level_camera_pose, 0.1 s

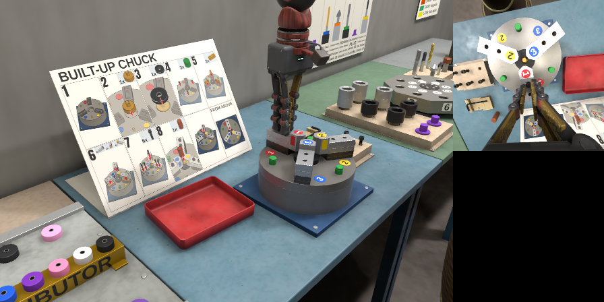R 135 356 803, 0 100 -1, -80 0 -60, 12. Camera 507, 0 47 88, 100 -1 0
R534589451500600499420500440012

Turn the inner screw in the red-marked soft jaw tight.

R534589451500600500420500440026
